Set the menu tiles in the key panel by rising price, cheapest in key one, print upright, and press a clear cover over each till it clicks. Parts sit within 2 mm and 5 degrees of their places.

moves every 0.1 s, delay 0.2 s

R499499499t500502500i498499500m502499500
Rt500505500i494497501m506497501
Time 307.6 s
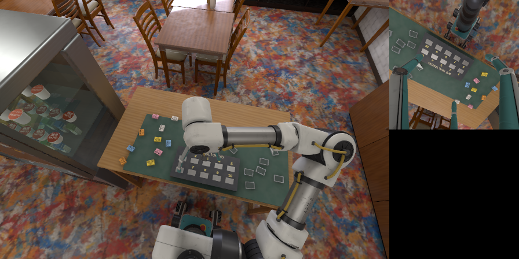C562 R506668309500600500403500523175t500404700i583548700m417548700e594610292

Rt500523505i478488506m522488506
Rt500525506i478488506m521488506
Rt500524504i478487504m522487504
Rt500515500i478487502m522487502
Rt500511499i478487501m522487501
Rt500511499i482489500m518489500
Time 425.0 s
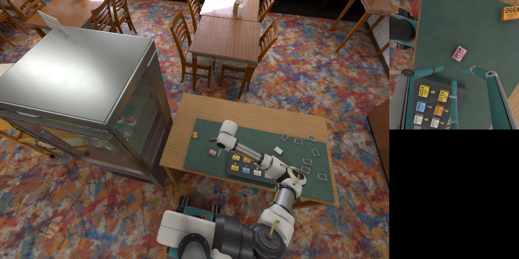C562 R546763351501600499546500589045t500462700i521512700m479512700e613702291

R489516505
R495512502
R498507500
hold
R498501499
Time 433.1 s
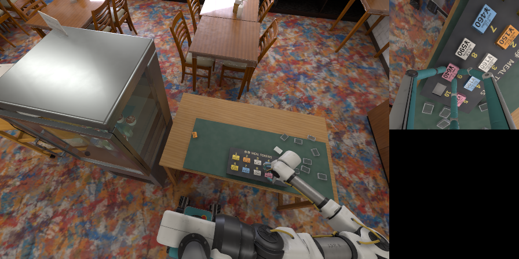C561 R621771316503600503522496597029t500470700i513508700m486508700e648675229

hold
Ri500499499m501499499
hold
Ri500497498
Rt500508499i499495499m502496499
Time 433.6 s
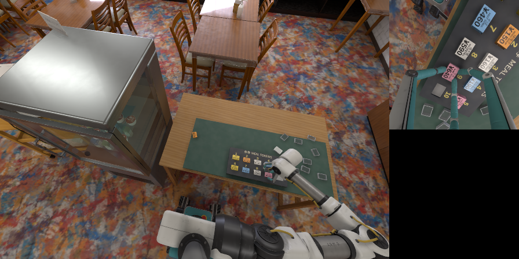C561 R622771316501600501522499598030t500471700i514510700m486510700e648676231

R499499500t500494500i504500499m497501499
hold
Rt500494500i505501499m496501499
Rt500494500i505504501m495503501
Rt500493500i502503501
Rt500493500m498502501
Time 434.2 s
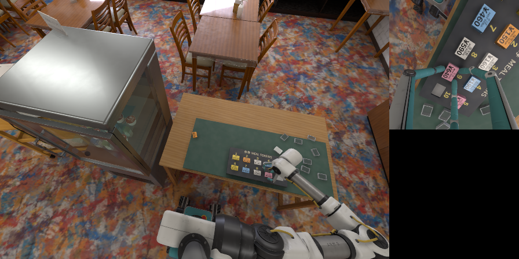C561 R622771316502600501522499598038t500465700i518510698m483511699e648676231

hold
Rt500499500
Rt500503501
Rt500504501
Rt500505500
Rt500506499
Rt500506499
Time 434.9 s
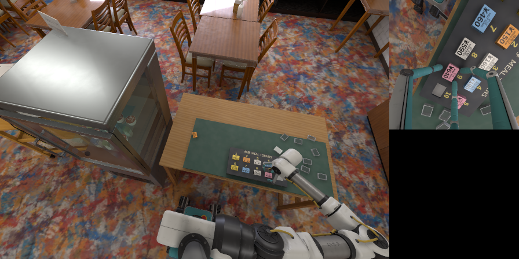C561 R622771316502600501522499598047t500459700i520513699m479513700e648676231

hold
R499498499t500499500
R498491499t500496500
R496483501
R485476508500502500500m500499500
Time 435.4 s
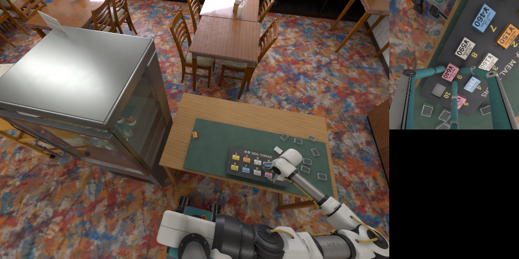C561 R622771316502600501522499598042t500466699i520513699m479513700e648676231

R471475517500504500500i501499500e499503519
R453479528500508500500e494517536
R440484537500513500500e488527552
R431491543500519501500
R427495546500523501500
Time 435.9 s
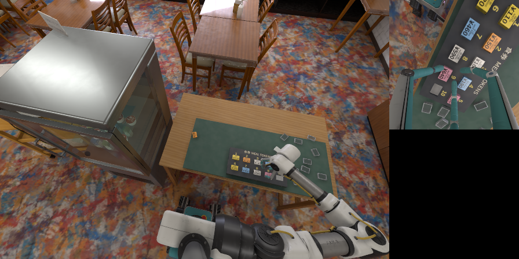C561 R614764320501600501526498597044t500462699i521512699m479512700e647677236

R426497546500524501500
R425498546500525500500
R425498545500525500500
R425499545501525500500e454525565
R425498545501525500500e450520562
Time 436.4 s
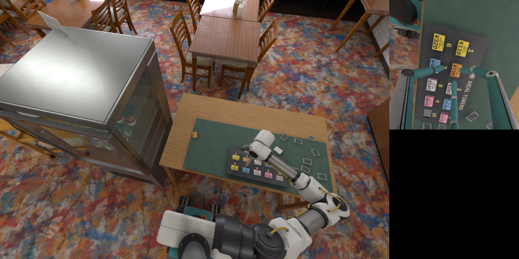C561 R584762340501600500556499583044t500462699i521512699m479512700e633694268

R426498545501525500500
R426498545501525500500
R425499545501525500500
R425498546501525500500
R425498545501525501500e431503546
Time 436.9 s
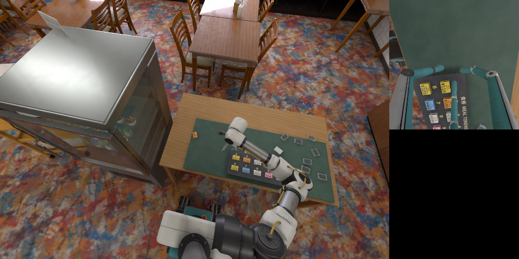C562 R555762358501600500581499559044t500462699i521512699m479512700e611702292

R426499545501525501500e429498543
R427499544501524500500
R433502541501521500500
R440506536501517500500
R451512529501511500500
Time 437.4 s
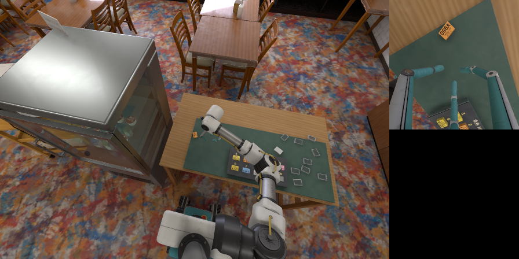C562 R526762377500600499596500528044t500462699i521512699m479512700e582702310

R462517522501507500500
R475518515
R485517508
R493514503
R497510500
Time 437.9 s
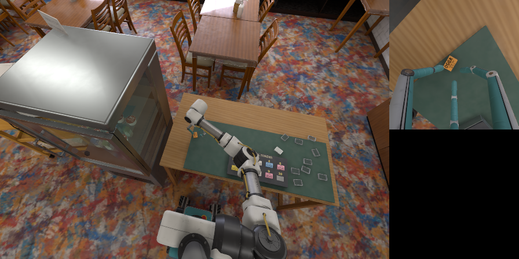C562 R510768387500600499599500514044t500462699i521512699m479512700e564700314

hold
R499502499
hold
hold
hold
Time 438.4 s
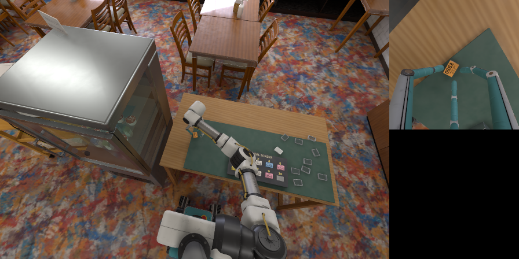C562 R509771388500600500599500514044t500462699i521512699m479512700e563701314

R498504500
R498509500
R498514500e497502498
R499514500e498502498
R499511500e499501498
R499507500
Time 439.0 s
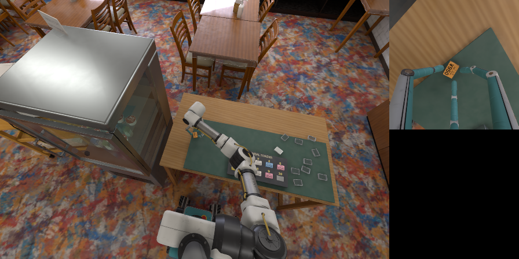C562 R508775388500600500599500514044t500462699i521512699m479512700e562702313

R499504499
hold
R499500499
hold
hold
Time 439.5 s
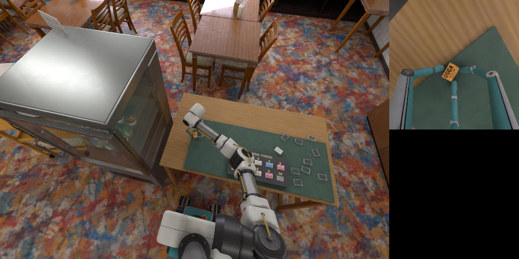C562 R508777388500600500599500514044t500462699i521512699m479512700e562702313

Rt500505501i497498501m504497500
hold
Rt500505500i496498500m505497500
Rt500506499i495497499m504498499
Rt500506499
Rt500506500i496498500m504497500
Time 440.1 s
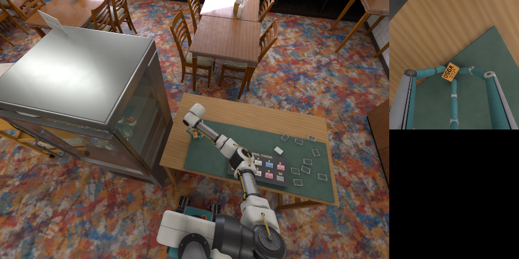C562 R508777388500600500599500514034t500468700i517510700m484509700e562702313

Ri496497500m504496500
Rt500506499i496496499m504495499
Rt500508499i495494499m505493498
Rt500509498i495493498m504493498
Ri496493498m503492498
hold
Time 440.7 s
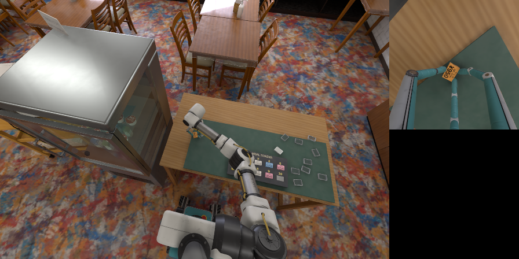C562 R508777388500600500599500514029t500470700i514509700m486509700e562702313

hold
R499491499
R499482499
R501469498
R503462497
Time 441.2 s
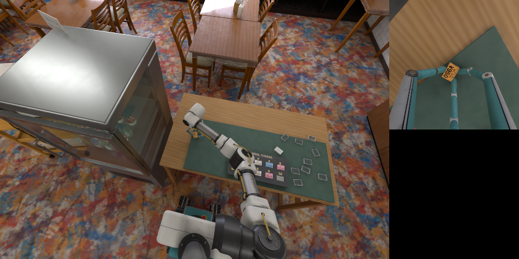C562 R508775388500600500599500514029t500470700i513509700m485508700e562702313

R506465495
R507474494500500500500
R505485495
R503492497
hold
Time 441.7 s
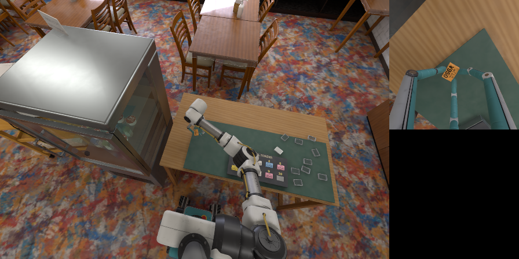C562 R510764387500600500599500514029t500470700i513509700m485508700e566700314

hold
hold
R503496497
R509494493e514499498
R522494485500499500500
R536496478500497500500
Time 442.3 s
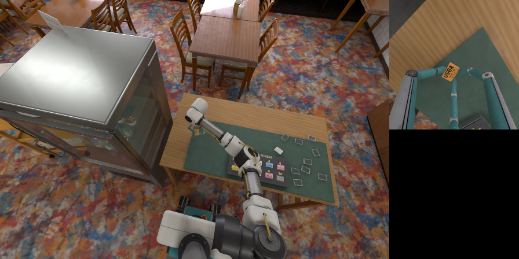C562 R512763386500600500599500514029t500470700i513509700m485508700e569699314

R550498470500492500500
R560499464500487500500e565509472
R566499460499483500500e570506466
R568498459499480500500e570501463
R568499458499479500500e567498460
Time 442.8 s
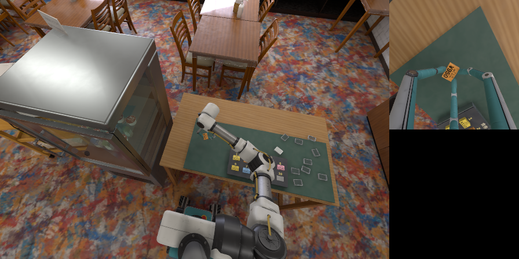C562 R532762375500600501597500526029t500470700i513509700m485508700e591703305

R568499458499478499500
R568499458499478499500
R568499458499478499500
R569498459499478500500
R569499458499478500500
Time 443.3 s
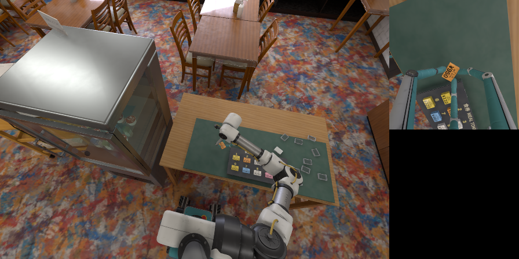C562 R556762360500600501586500551029t500470700i513509700m485508700e612702292

R569499458499478500500e550477443
R568499458499478499500
R568498459500478499500
R568498459500478499500
R568498458499478500500
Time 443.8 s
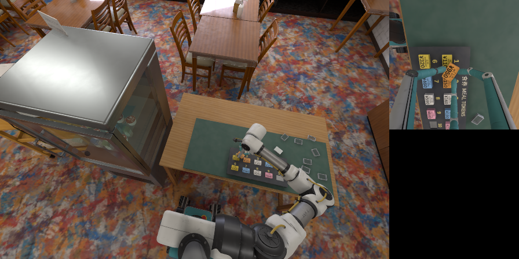C562 R587762342500600501564500577029t500470700i513509700m485508700e636693265

R568499458499478500500
R569499458499478500500
R568498459500479499500
R564498461500481499500
R559499464500484499500
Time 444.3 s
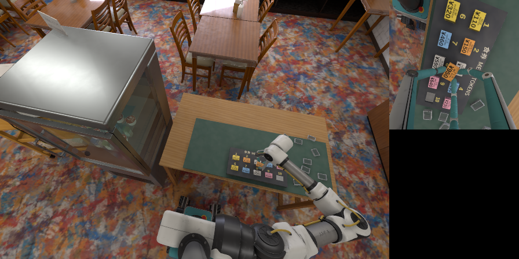C561 R612762328500600500541500591029t500470700i513509700m485508700e645683245

R552501469500488499500
R544503473500492499500
R535505479500495500500
R525507484
R515508490
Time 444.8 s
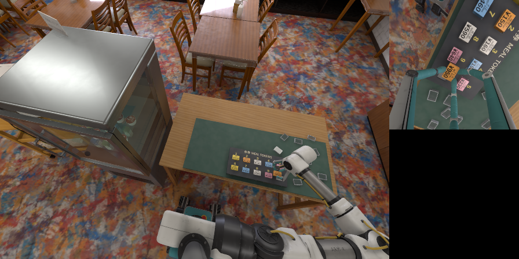C561 R634763315501600501523499597029t500470700i513509700m485508700e649671227

R508507494
R502505497
hold
R499501499
hold
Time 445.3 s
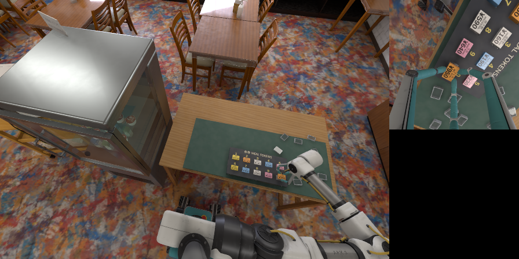C561 R639766312500600500521500598029t500470700i513509700m485508700e649668223

hold
hold
R497503499503500496500
R497507499506500493500
R496509498506499493500
R497507499
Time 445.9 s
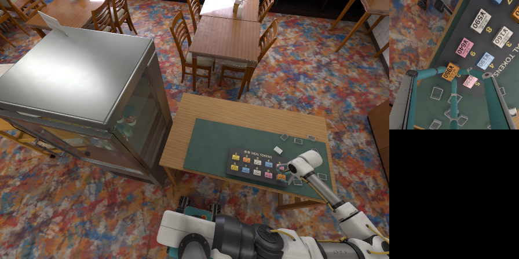C561 R639767312502600502521498598029t500470700i513509700m485508700e649668223

R496505498
R497503498500500500500
R498502498498500503500
R500501500496500506500
R501501501496500506500
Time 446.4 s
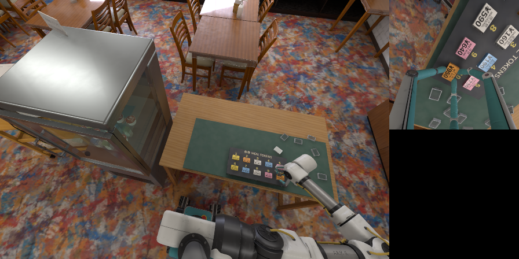C561 R639770312507600506520493598029t500470700i513509700m485508700e649668222

R500501501497500504500
hold
R499500500
hold
Ri500499499m502500499
